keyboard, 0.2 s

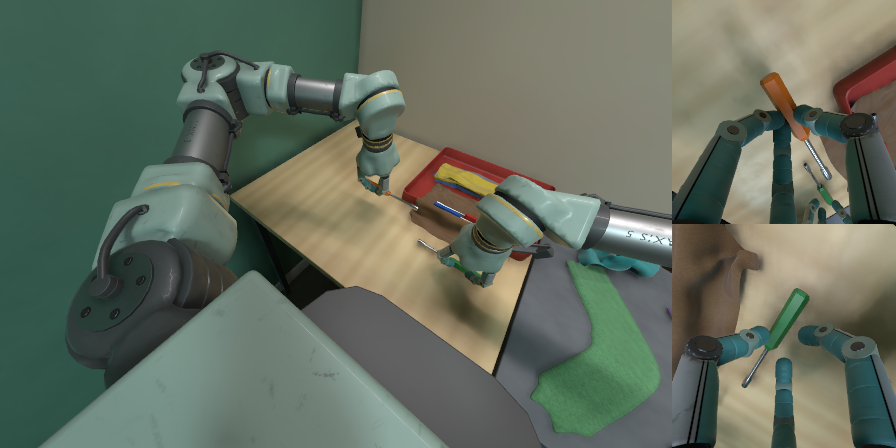R 282 441 248, 20 96 21, -65 29 -70, 32, tips 0 -24 146, 21 12 147, -21 12 146. L 108 392 448, 16 97 19, 63 -25 74, 7, tips 0 19 146, 6 -5 147, -6 -6 146. Base. Camera 482, 0 77 64, 100 0 0

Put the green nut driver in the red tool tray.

R> f5 w1 L> x3
